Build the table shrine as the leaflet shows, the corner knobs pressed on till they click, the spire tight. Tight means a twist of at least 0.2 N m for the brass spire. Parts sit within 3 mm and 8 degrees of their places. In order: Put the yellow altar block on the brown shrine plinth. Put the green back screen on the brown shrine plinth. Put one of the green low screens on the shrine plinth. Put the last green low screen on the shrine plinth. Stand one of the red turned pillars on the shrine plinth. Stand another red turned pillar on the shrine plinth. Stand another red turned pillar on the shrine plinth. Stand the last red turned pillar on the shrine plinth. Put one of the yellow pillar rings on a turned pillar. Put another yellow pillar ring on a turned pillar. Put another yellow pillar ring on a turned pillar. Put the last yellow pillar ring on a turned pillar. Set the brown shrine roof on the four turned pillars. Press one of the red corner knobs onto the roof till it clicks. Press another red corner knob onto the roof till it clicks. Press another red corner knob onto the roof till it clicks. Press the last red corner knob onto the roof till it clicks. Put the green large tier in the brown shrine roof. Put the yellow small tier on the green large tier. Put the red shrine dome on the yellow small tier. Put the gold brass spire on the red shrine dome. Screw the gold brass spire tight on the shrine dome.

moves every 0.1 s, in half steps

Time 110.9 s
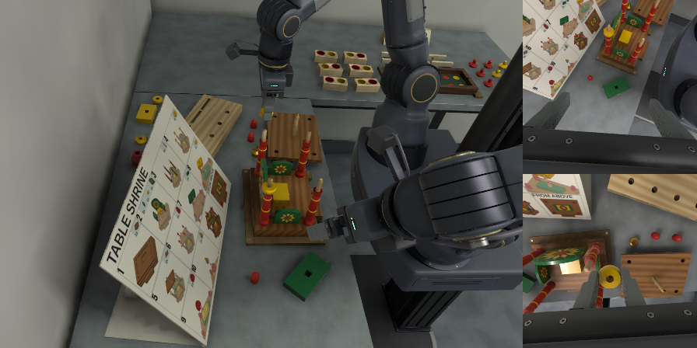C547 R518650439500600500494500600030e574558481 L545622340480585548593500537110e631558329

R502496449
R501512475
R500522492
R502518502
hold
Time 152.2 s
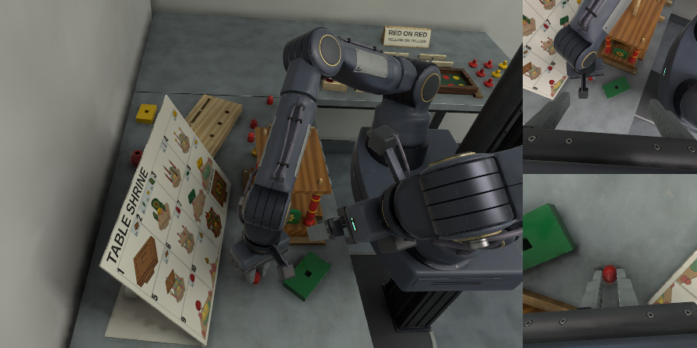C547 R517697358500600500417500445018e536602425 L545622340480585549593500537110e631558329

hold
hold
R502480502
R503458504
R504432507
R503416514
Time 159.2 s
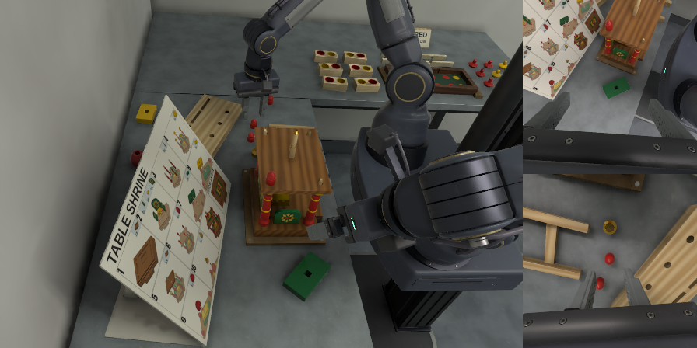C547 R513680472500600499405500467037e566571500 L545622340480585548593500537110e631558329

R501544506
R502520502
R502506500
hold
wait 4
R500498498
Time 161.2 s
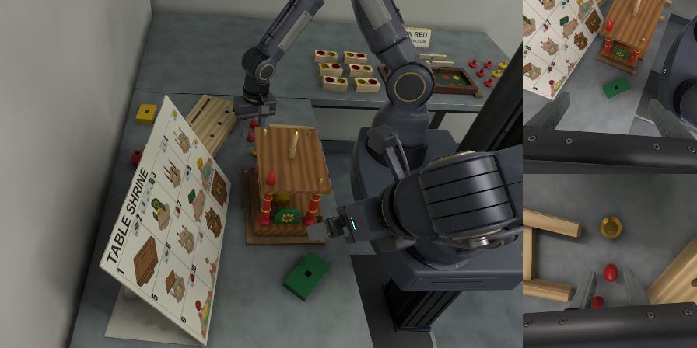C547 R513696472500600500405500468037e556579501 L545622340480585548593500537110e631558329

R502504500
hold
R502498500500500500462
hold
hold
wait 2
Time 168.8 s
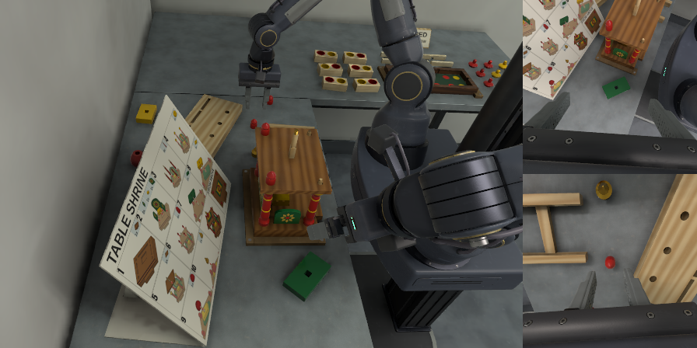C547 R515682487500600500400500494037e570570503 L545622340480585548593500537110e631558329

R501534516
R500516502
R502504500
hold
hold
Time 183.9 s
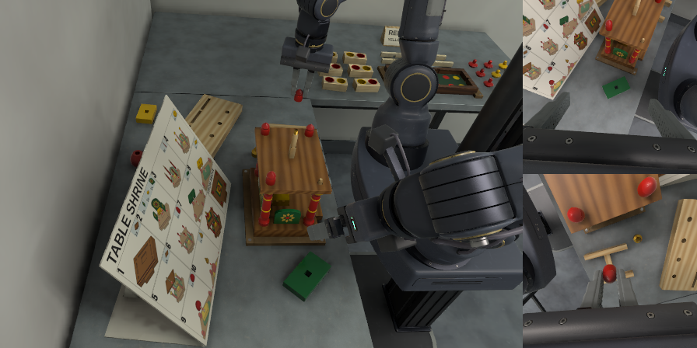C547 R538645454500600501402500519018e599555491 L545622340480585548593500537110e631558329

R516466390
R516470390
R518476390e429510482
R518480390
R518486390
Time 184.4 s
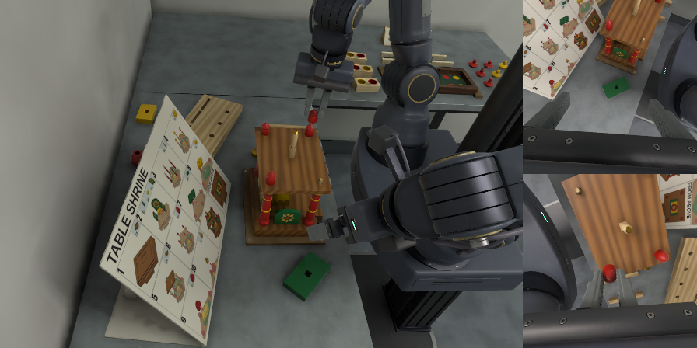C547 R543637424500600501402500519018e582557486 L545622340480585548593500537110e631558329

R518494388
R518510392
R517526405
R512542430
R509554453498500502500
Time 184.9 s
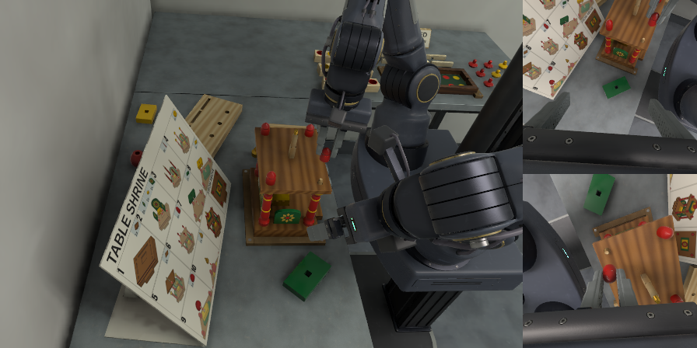C547 R547641395500600501402500519018e565561468 L545622340480585548593500537110e631558329

R504550481
R504538497
R503520504
hold
R500500502
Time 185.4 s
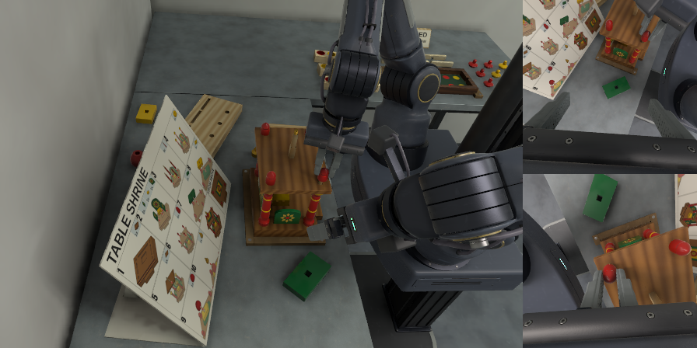C547 R548649392499600500402499519018e561563464 L545622340480585548593500537110e631558329

hold
hold
R500498502
R498498502
R498504502
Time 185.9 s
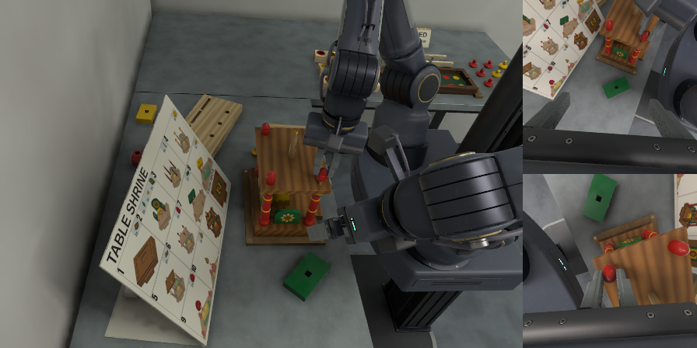C547 R547649392499600500402499519018e561563464 L545622340480585549593500537110e631558329

R500508502
R502510502
R502510502
R502514502
R502520502
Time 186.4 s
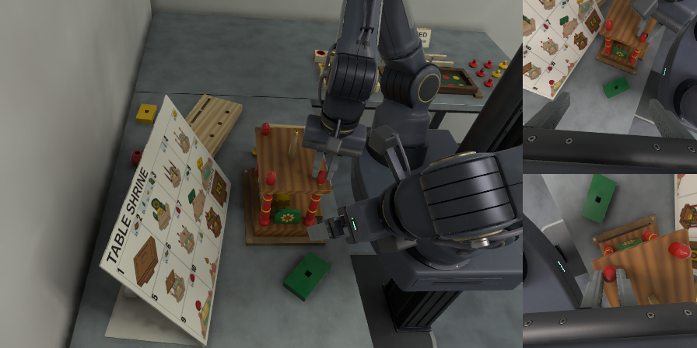C547 R547651392499600500402499519018e560563464 L545622340480585549593500537110e631558329

R503530505
R503534505
R504536507
R502540510
R502542512
hold
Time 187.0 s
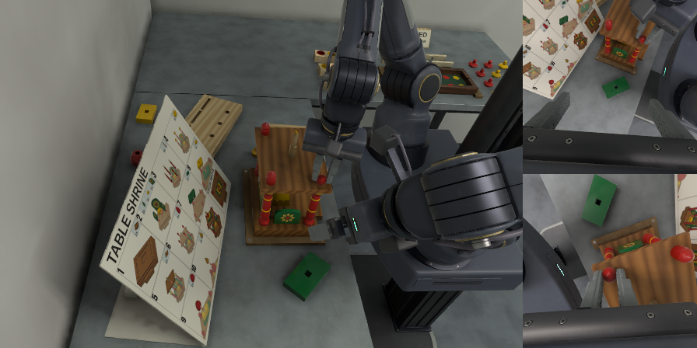C547 R547652391498600498402499519018e560563463 L545622340480585549593500537110e631558329

hold
R504526509
R503512505
R502498502
R504486499
R504484499
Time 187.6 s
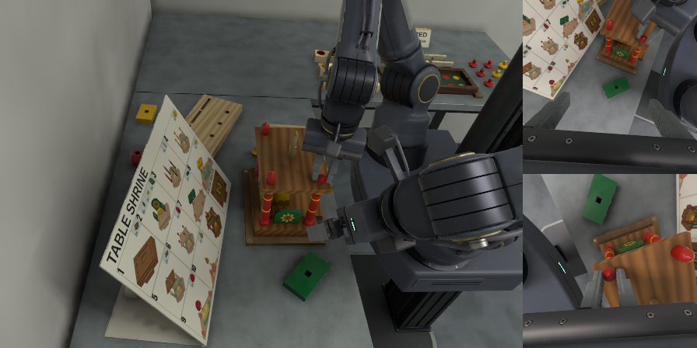C547 R547652391500600500402499519018e560564463 L545622340480585548593500537110e631558329

hold
R502496502
hold
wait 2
R501500504
hold
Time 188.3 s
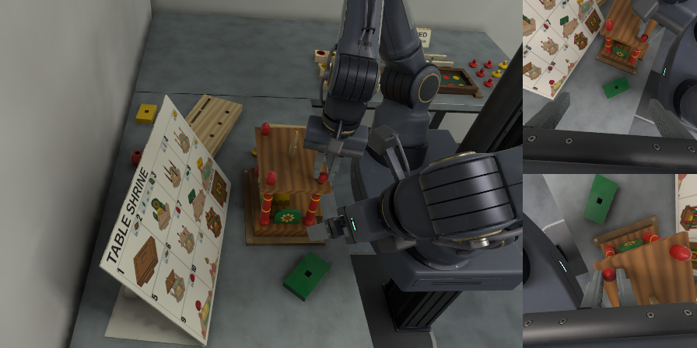C547 R547650391499600500402499519018e560563463 L545622340480585549593500537110e631558329

hold
hold
R502498502504500499500e491506494
R502496502510500498500
R502494502516500497500
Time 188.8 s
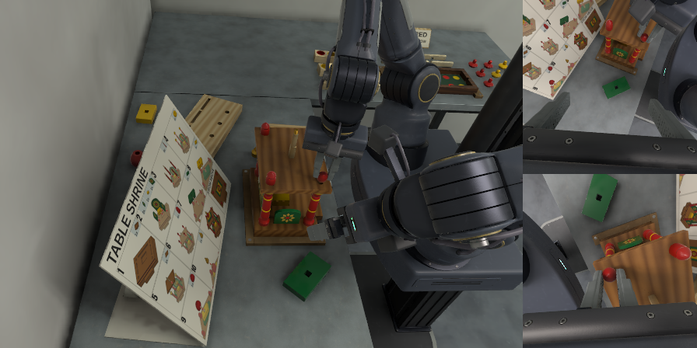C547 R547650391501600505402500519018e559564462 L545622340480585548593500537110e631558329

R500490502522500496500
R500490502524500495500
R500490502522500496500
R502492502516500497500
R502494502510500498500
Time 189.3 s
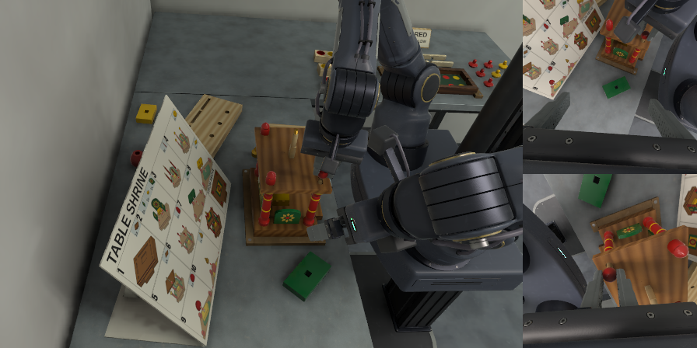C547 R547648391504597522402500519018e556566452 L545622340480585548593500537110e631558329

R502500502506500499500
hold
R502504502
R503506504
R503510504
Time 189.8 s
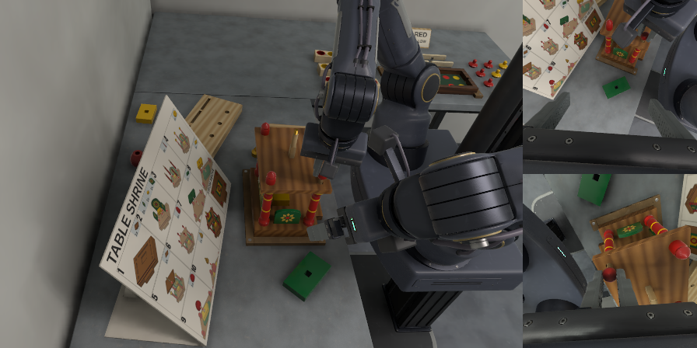C547 R547649391505597524402500519018e556567450 L545622340480585549593500537110e631558329

R501510504
R500510502
R502512502
R502516502
R503516504
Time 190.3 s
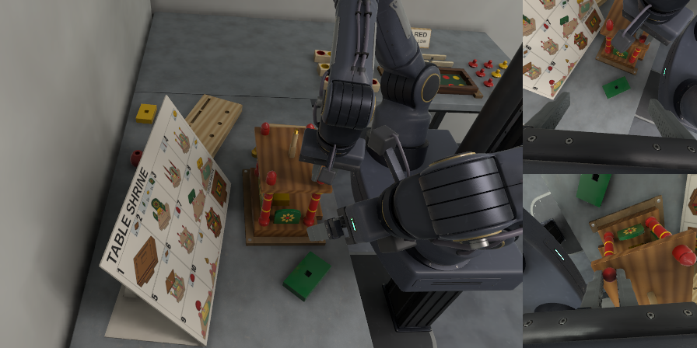C547 R547652391505597524402500519018e555568450 L545622340480585549593500537110e631558329

R503514505
R503514505
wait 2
R503504505
R503492504
hold
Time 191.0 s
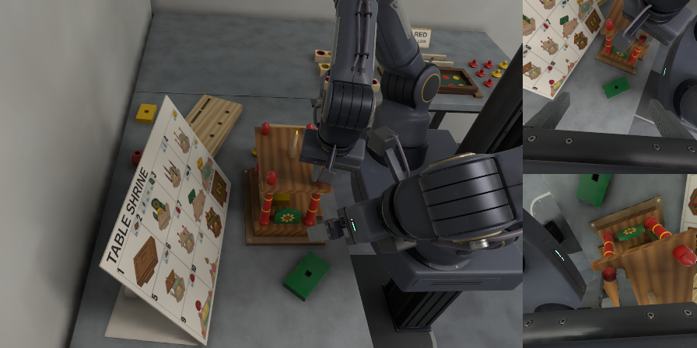C547 R547652391505597524402500519018e555568450 L545622340480585549593500537110e631558329

R502492502
hold
hold
R502492502
R502486502
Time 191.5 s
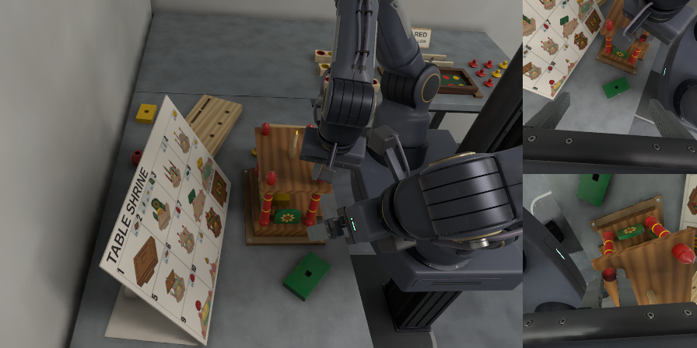C547 R547651391505597524402500519018e555568450 L545622340480585549593500537110e631558329

R502496502
R503512504
R501518504
R500514502
R503516504
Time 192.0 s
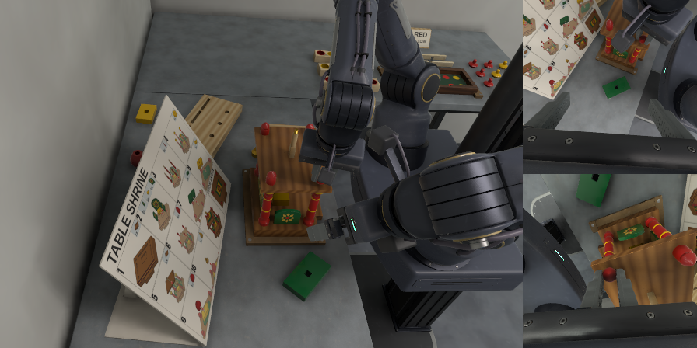C547 R547652391505597524402500519018e555568450 L545622340480585549593500537110e631558329

R503522505
R504526507
R504530507
hold
R504530507
hold
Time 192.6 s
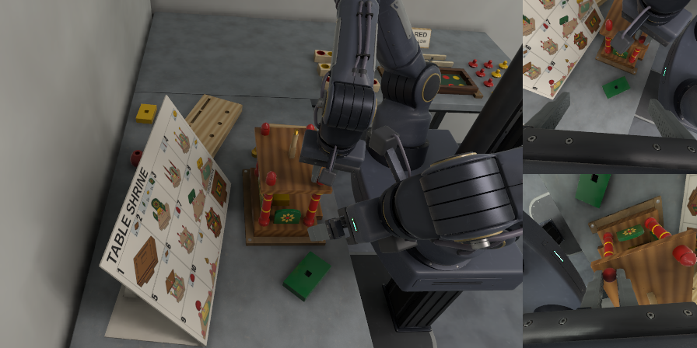C547 R547652391504597524402499519018e555568449 L545622340480585549593500537110e631558329

hold
R504520507
R504510507
R503500505
R503492504
hold
R503494504
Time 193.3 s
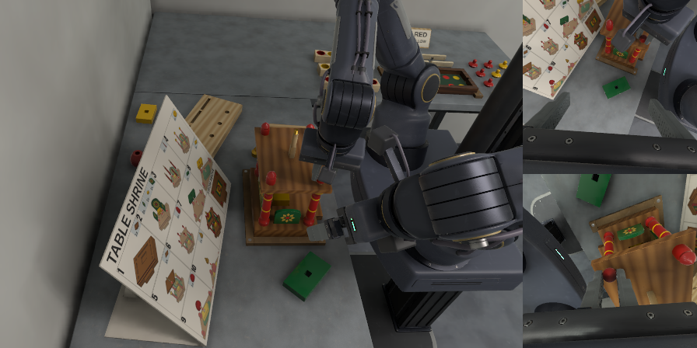C547 R547652391505597524402500519018e555568450 L545622340480585549593500537110e631558329

hold
hold
R502494502
R502490502
R502486502496500501500
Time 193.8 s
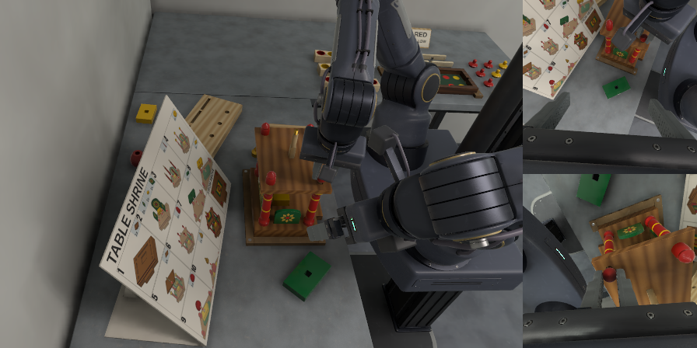C547 R547651391505597524402500519018e555567450 L545622340480585549593500537110e631558329

R503484504492500502500
R503488505484500503500
R503496505478500504500
R503500505471502506500e514486558
R503500505467500507500
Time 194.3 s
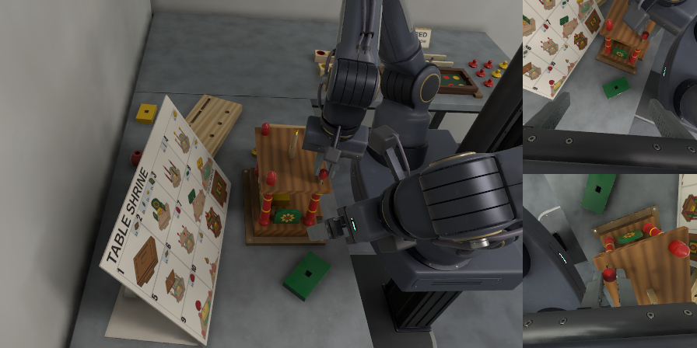C547 R547648391502599512402500519018e559564459 L545622340480585549593500537110e631558329

R504498507465500507500
R506498507463500508500
R505500505463500508500
R504500507463500508500
R503500505465500507500
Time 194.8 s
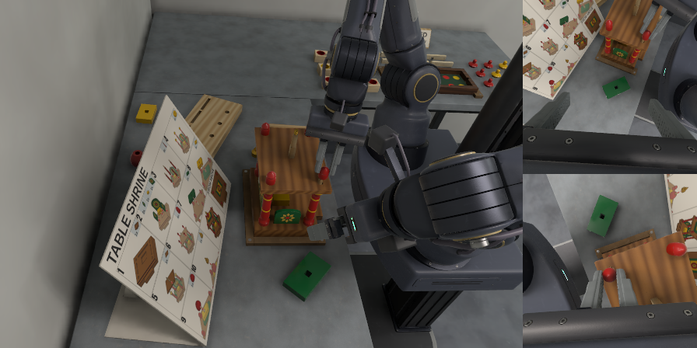C547 R548649393495597476402500519018e568560477 L545622340480585549593500537110e631558329

R503500505467500507500
R503502505473500506500
R503502505478500504500
hold
R502498502496500501500
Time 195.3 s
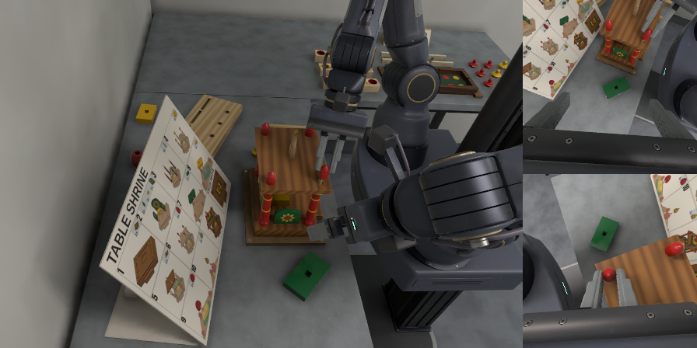C547 R548649394491589455402500520018e575559486 L545622340480585549593500537110e631558329

R502498500
hold
hold
R500500498
R497500496
R497502496
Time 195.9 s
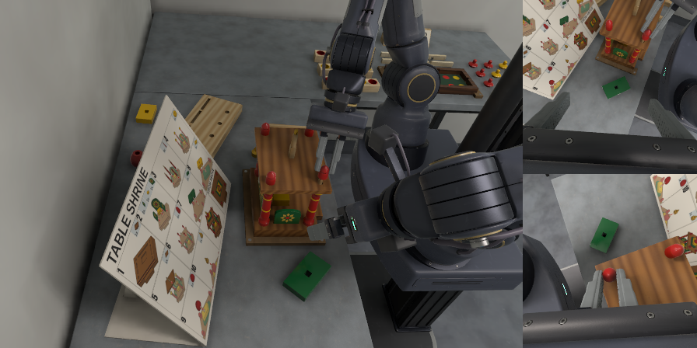C547 R548649393491589455402500519018e574559485 L545622340480585548593500537110e631558329

R498506500
R500508500
R502510502
R502512502
R502512502
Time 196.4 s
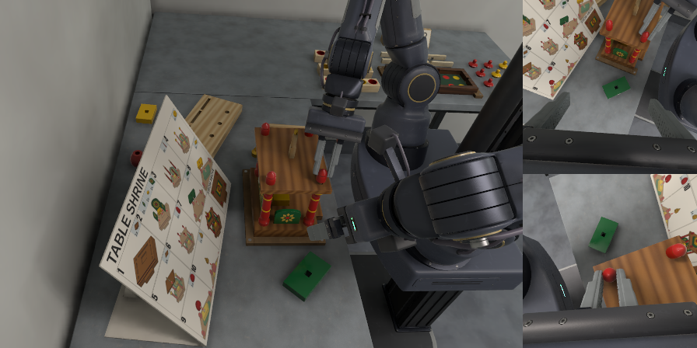C547 R547651393491589455402500520018e572560484 L545622340480585548593500537110e631558329

hold
R502502502
hold
hold
R502504502
R502510500
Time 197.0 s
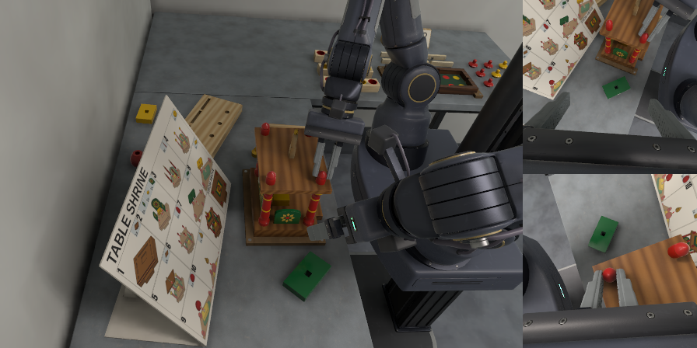C547 R547653393491589455402500519018e572560484 L545622340480585548593500537110e631558329

R500514500
R500520500
R502524502
R502526502
hold
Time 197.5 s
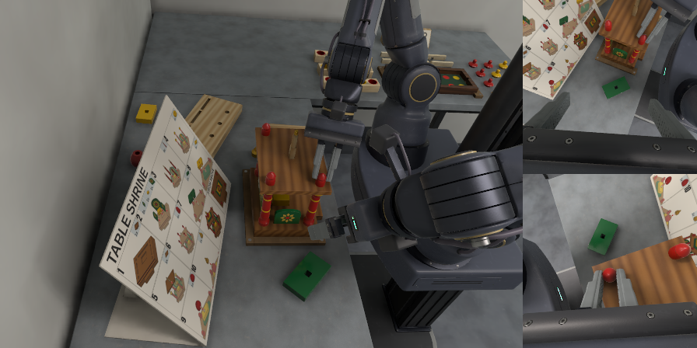C547 R547653392489588453402499520018e571560483 L545622340480585548593500537110e631558329

hold
R503516505
R503508505
R503500504
R503492504
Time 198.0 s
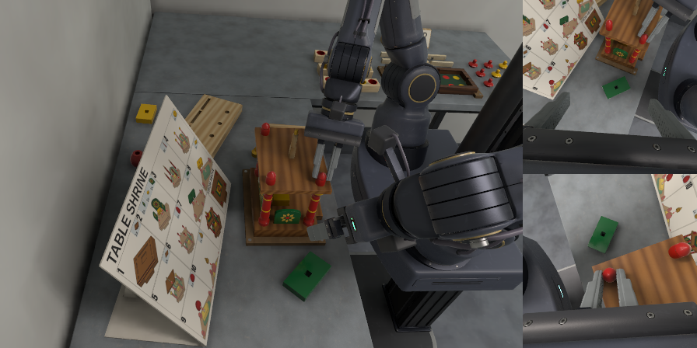C547 R547653393491589455402500520018e571560483 L545622340480585548593500537110e631558329

hold
hold
hold
R500502502 L505498487
R500506502500500500515 L508494470
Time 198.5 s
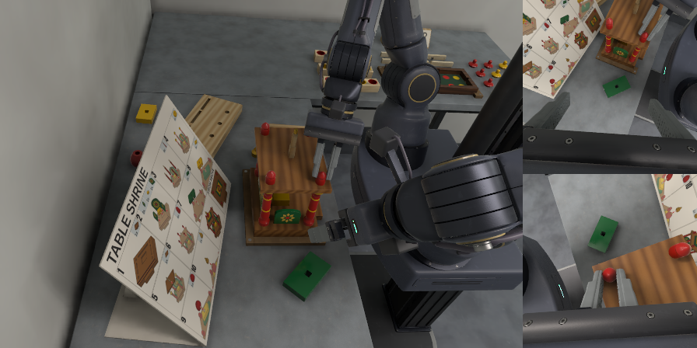C547 R547653393491589455402500519018e571560484 L545622338480585548593500537110e631558329

L512490450
R502502502 L517488433
L520488418500498500500
L519486414
L519486416
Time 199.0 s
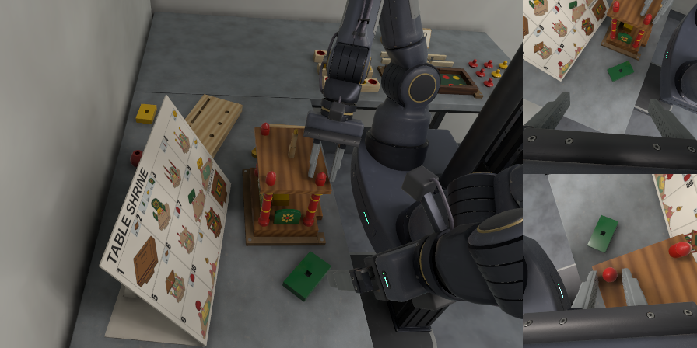C547 R547654393491589455402500520033e571560483 L549618318480585549593500538110e628556330

L516488431
L514490448
R502496502500500500540 L510494467
R504484507500500500540 L505496485
R504470511500502500540
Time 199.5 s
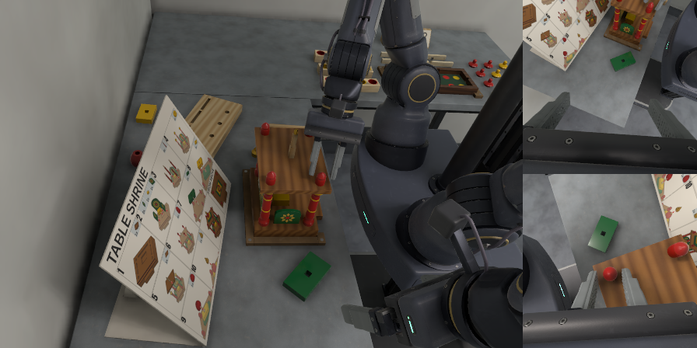C547 R547652394491589455402500520034e572560484 L552617308480585549593500538110e621555331

R503464493504504499540 L502498502
R501466465508508498535
R494482434514514497500
R492502412519520494500
R493528406523524493500e433522373
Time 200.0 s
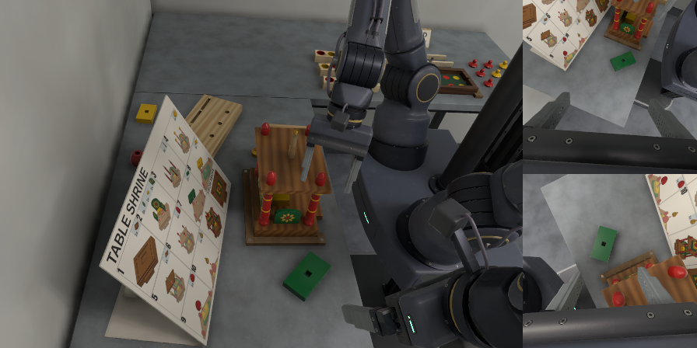C547 R546648379489594467405500531076e567560472 L552617308480585548593500538110e621555331

R494548413525526493500
R496568429525528491500
R497582445522528489500
R501596463520526488500
R501604475520526488500
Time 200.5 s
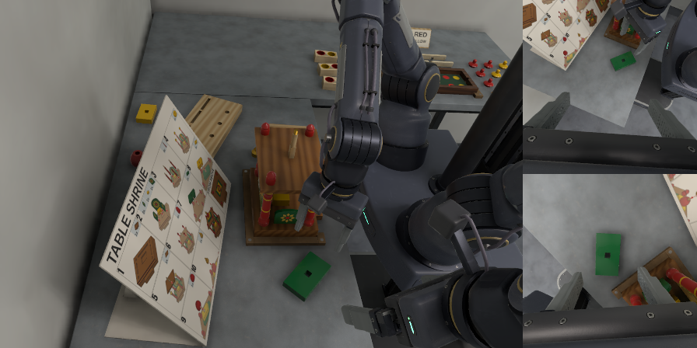C547 R545669363494599491416500554076e555571439 L552617308480585548593500538110e621555331

R503600485518522488500
R503590493512516491500
R502570500507510494500
R502546502502506498500
R502522502
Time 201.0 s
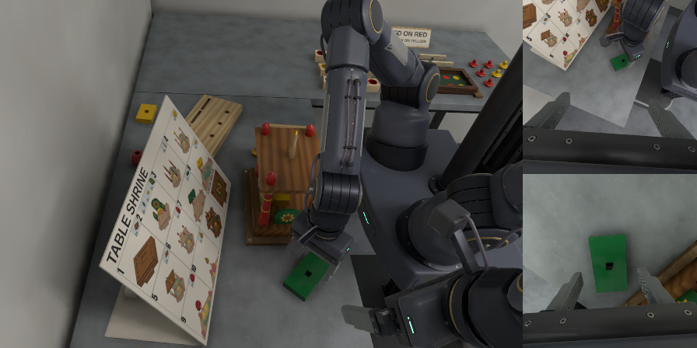C547 R545687361500600500422500563076e550583424 L552617308480585548593500538110e621555331

hold
hold
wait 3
L503498505
hold
hold
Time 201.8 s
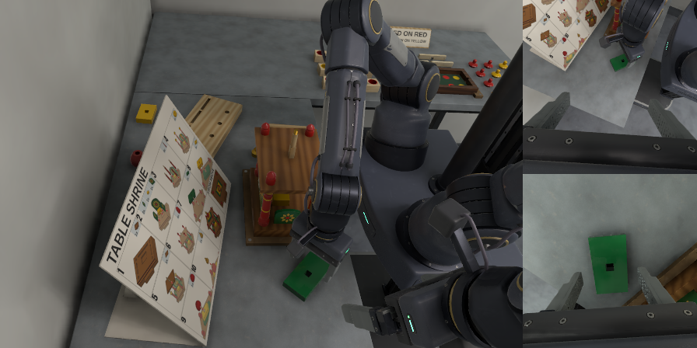C547 R545688361500600500422500563076e550583424 L552617308480585548593500538110e621555331

hold
R503512504
R503526504
R503538504
R503542504e487526486
